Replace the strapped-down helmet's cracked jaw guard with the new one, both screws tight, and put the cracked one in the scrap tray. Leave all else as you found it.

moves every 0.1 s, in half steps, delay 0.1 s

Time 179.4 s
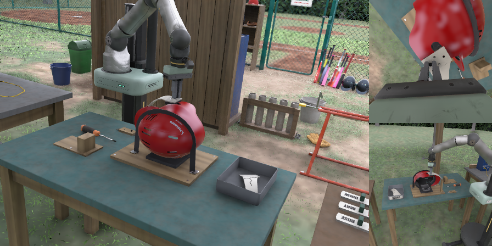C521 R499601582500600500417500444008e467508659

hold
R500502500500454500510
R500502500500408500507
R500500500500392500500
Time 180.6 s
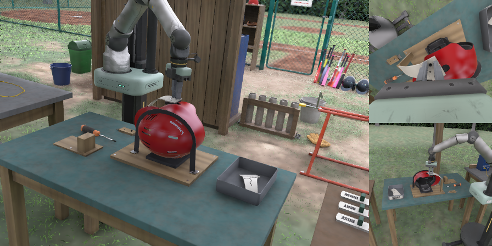C521 R499601582500600500570500428015e455506652

R500500500500392500500
R500500500500392500500
R498500499500392500500
R500500500500392500500
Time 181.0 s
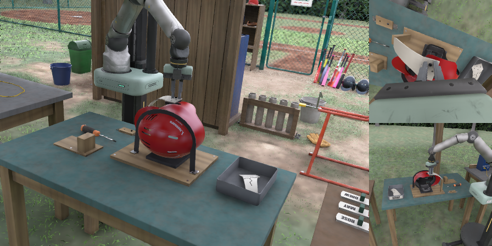C521 R499601582500600500600500503015e450506648

R500500500500392500500
R500500500500392500500
R500500500500392500500
R500500500500392500500
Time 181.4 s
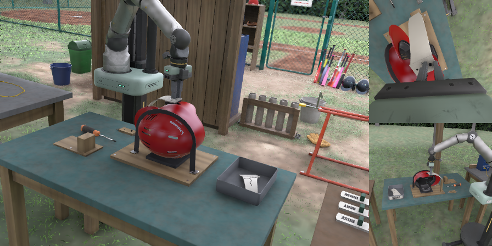C521 R499601582500600500566500575015e445507645

R500500500500392500500
R500500500500392500500
R500500500500392500500
R500500500498392499500
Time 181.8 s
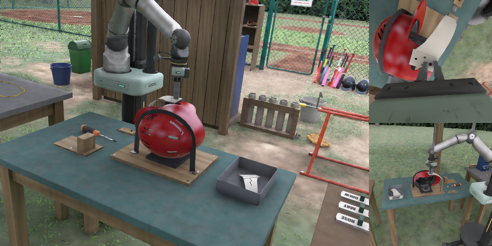C521 R499601582500600500490500599015e440509641

R500500500500408500492
R500500500500484500500
R500500500500566500500
R500500500500602500500
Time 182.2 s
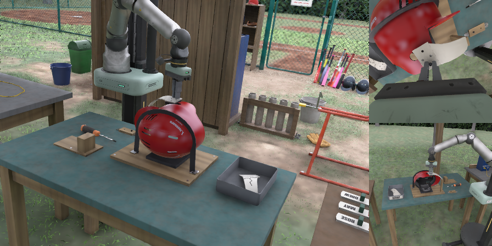C521 R499601582500600500441500581008e436511639

R500500500500608500497
R500500500500608500505
R500500500500608500500
R500500500500608500500
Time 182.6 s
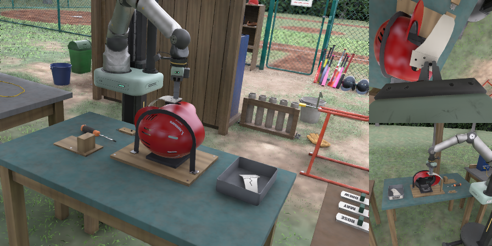C521 R499601582500600500516500599008e441508643

R500500500500608500500
R500500500500608500500
R500500500500608500500
R500500500500608500500
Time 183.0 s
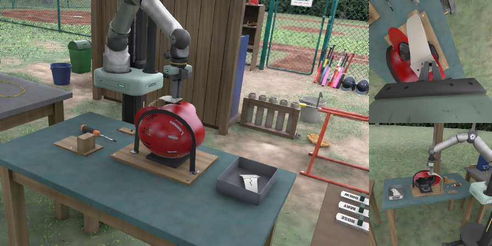C521 R499601582500600500584500555008e447507646

R502500501500608500500
R502500501500608500500
R502500501500608500500
R500500500500608500500
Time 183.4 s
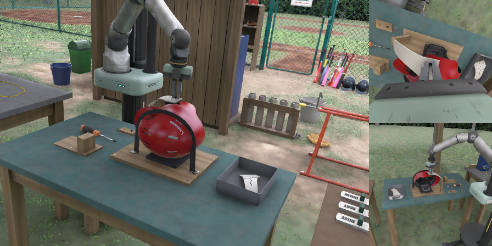C521 R499601582500600500597500476008e452506650

R502500501501608498500
R502500501501606498500
R502500501500608500500
R502502501500608500500
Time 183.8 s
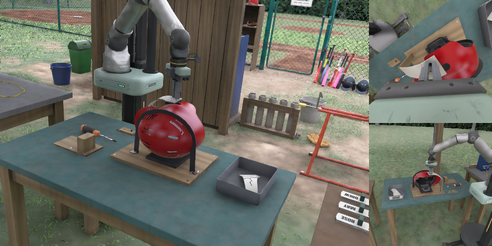C521 R499601582500600500548500413008e457506653

R502502501500608500500
R502502501500608500500
R502502501500608500500
R502502501500606500500
